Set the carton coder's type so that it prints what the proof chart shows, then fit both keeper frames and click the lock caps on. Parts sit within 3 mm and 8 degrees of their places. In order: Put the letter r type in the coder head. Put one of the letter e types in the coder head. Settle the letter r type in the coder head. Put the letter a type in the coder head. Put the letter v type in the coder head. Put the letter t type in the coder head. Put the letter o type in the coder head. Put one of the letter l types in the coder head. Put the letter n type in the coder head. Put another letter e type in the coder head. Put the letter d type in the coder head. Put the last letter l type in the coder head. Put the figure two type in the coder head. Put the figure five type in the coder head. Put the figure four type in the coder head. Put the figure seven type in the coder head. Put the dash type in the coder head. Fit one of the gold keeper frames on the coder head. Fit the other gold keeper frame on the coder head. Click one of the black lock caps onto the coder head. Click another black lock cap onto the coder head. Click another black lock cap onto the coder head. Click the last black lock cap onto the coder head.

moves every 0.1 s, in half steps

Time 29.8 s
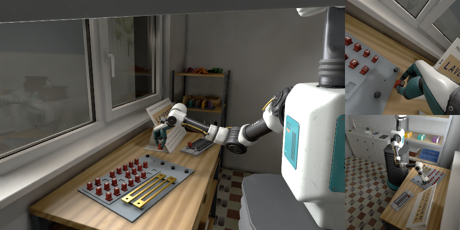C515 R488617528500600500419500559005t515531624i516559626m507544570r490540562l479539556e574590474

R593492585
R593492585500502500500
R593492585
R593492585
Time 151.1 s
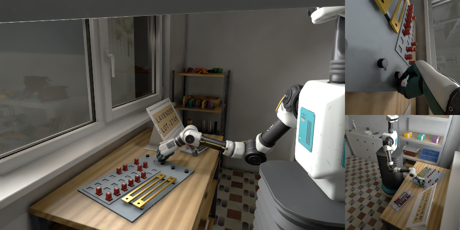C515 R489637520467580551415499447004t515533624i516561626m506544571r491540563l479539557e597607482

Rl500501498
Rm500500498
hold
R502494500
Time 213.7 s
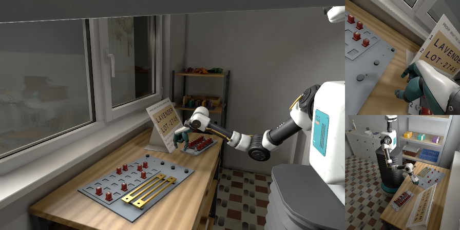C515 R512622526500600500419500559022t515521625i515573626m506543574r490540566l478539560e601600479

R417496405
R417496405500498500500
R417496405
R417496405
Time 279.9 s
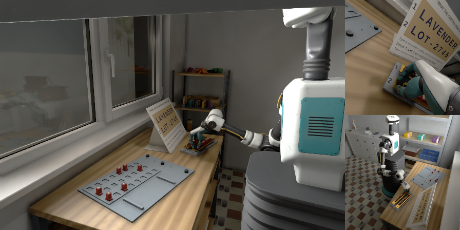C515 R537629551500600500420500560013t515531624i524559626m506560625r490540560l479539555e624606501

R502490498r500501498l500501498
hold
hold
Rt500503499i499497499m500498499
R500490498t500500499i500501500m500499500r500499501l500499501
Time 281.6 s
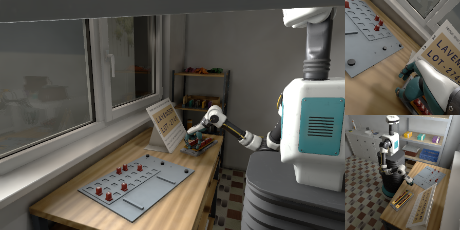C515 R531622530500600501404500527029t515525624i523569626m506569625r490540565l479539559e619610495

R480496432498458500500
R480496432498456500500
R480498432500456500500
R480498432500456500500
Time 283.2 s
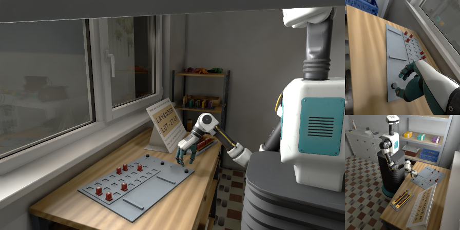C515 R519627493500600500408500461029t515525624i523569626m506569625r490540566l479539559e597617467

hold
hold
R502518498
R504536497
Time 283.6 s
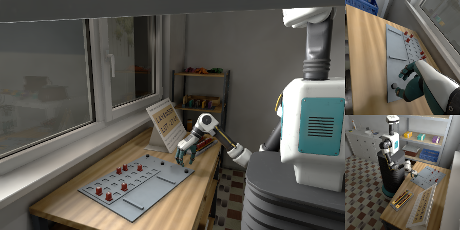C515 R519628493500600500408500461029t515525624i523569626m506569625r490540566l479539559e597617467

R504544497
R502534498500498500500
R500522498
R502512498500500500500
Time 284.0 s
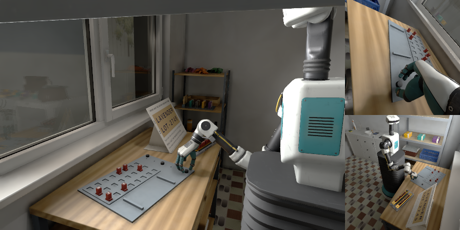C515 R520635493500600500408500460029t515525624i523569626m506569625r490540566l479539559e600618465

R500504498
hold
hold
hold
Rt500504500i500494499m500496500
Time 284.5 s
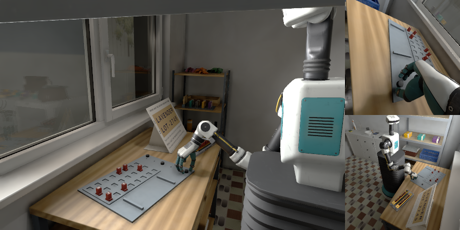C515 R519636493500600500408500460029t515525624i523569626m506569625r490540566l479539559e601619465

R502496498
Ri500494499m500495500
Rt499503500i500496500m500495500
Rt499503500m500495500
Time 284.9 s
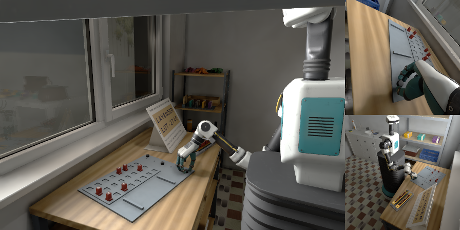C515 R520636493500600500408500460018t515529624i524562625m506563625r490540566l479539559e601619465

Ri500497500m500495500
Rt500503500i500496500m500495500
Rt500499500i500496500m500501500
Ri500496500
Rt501504499i500500499m500498499
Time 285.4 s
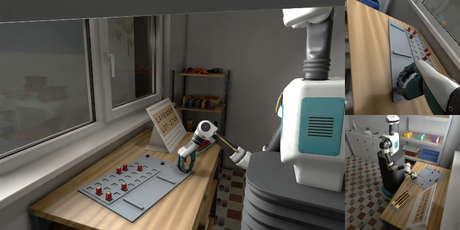C515 R520636493500600500408500460016t515529624i524558625m506561625r490540566l479539559e601619465

Rt501507499m500496499r500500497l500501498
hold
R500494498t500504499i499499500r500500497l501500497
R500484498r500500497l501500498
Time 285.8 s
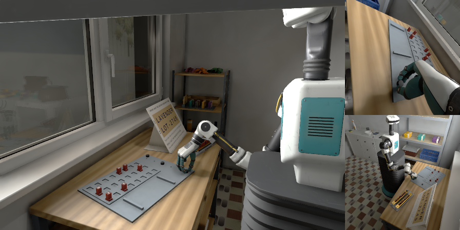C515 R520636493500600500408500460014t515531624i524560625m506560626r490540563l479540557e601619465

R500470498r500501498
R502446502l500501499
R508430511
R522430543
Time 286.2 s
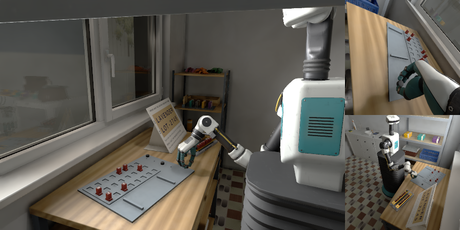C515 R520628494500600500408500460014t515530624i523559625m506560625r490541561l479540555e599617468

R537446575
R553468603r500500499l500500499
R557482613t499505499
R559492615i500498499
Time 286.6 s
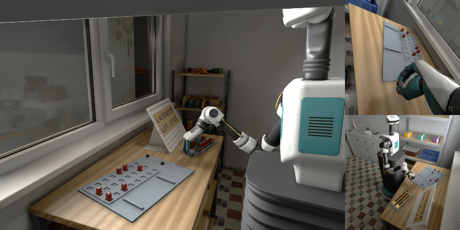C515 R528621511500600500408500460014t515531624i523559625m506560625r490541561l478540555e613610494

R557494613r500501499
R557494613t500505499l500500499
R557494615500502500500
R557492613500508500500
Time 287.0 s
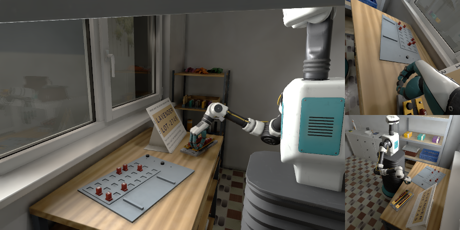C515 R539621532500600500408500460014t515531624i523559625m506560625r490542560l478540554e631592515

R554494605500518500500
R546494590500528502500
R537494573502538502500
R531494562502542500500
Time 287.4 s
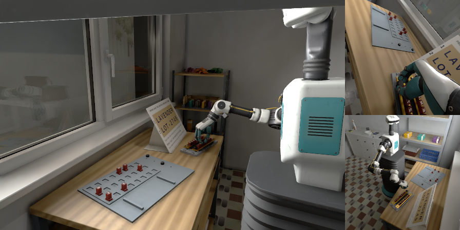C515 R548621550500600500403500475014t515531624i524559625m506560626r490542560l478540554e642577523

R531494560502544500500
R531496560500544500500
R531496560500542500500
R531496560500544500500
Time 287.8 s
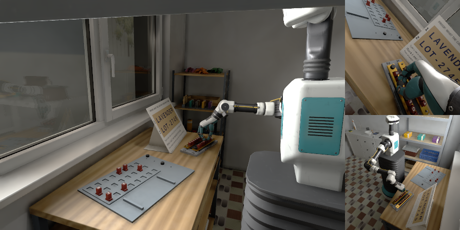C515 R554620562500600499400500503013t515531624i524559625m506560626r490542560l478540554e648565526

R531494560502542500500
R531494560502544500500
R531494560502544500500
R531494558500544500500i500499500m500496498r500500499
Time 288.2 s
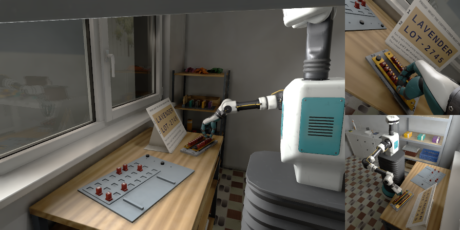C515 R559620574500600500405500531013t515531624i524559625m506560626r490542560l478540554e651553528

R531494560500542500500
R534496566502542500500
R536498569502538500500
R538502567502526500500
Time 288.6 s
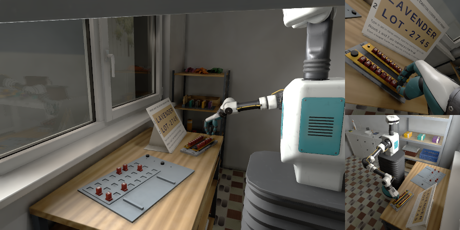C515 R565620587500600500416500555014t515531624i524559625m506560625r490542559l478540554e651555527

R532508554500512500500
R521516533
R508520511
R502516500
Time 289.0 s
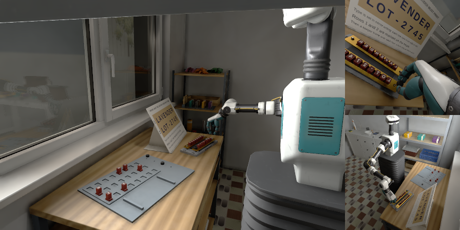C515 R570623594500600500420500559014t515531624i524559625m506560625r490542559l478540554e648565526

R499510496
hold
hold
hold
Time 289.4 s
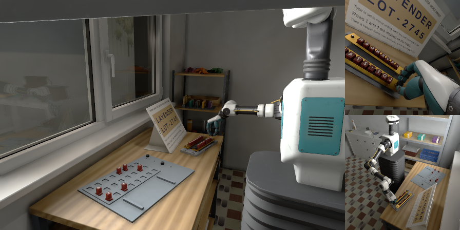C515 R569625594500600500419500559014t515531624i524559625m506560625r490542559l478540554e648567525

R500506498
R499514496
R499518496
R499514496
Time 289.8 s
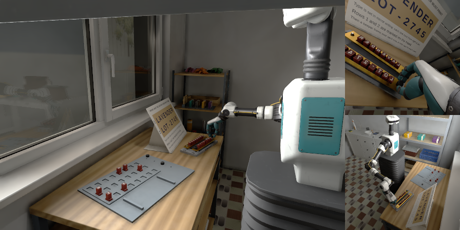C515 R569628594500600500419500559014t515531624i524559625m506560625r490542559l478540554e647570524

R499510496
R502506498
R502500498
hold
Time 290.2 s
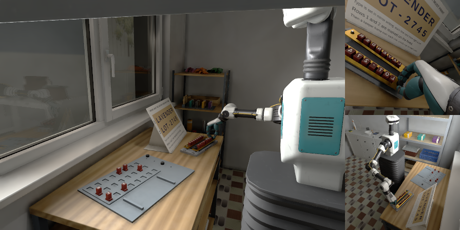C515 R569629594500600500419500559014t515531624i524559625m506560625r490542559l478540554e646572523

hold
Rt500503500i500499500m500498500
R500494498t500501500i500501500m500499500
R500492498t500498500i500502500m500502500
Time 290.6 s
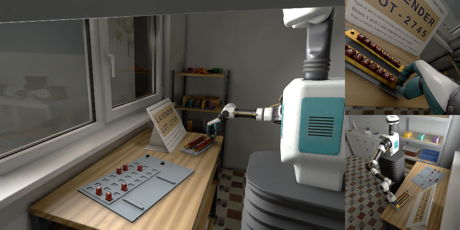C515 R569629594500600500419500559015t515530625i524560625m506560626r490542559l478540554e646572523

R500488498t500496500i500505500m500504500
R502482498t500494499i500507500m500508499r500500502l500500501
R500476500t500496500i500506500r500500503l501499503
R493476507t500499500i500504500m500504500r499500503l501498503
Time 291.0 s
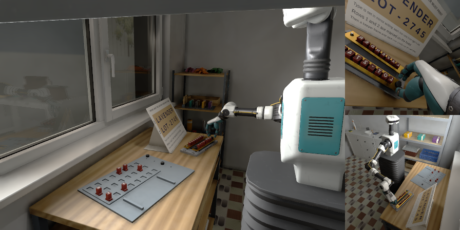C515 R569627595500600500419500559027t515525624i524566625m506567625r490542561l479540555e646570524

R484480514r499500503l501498503
R478490517l500500502
R480498513r500500502l500500502
R487508506r500500502
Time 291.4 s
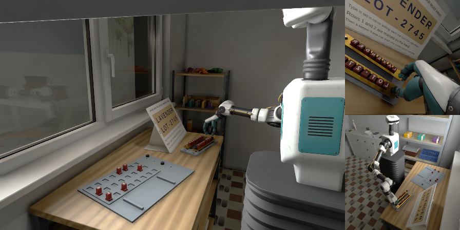C515 R565625598500600500420500559027t515526624i524568625m506568625r490542564l479539558e639576524

R494514501l500500502
R500518498r500499501
R502520498r500499501
R503528495
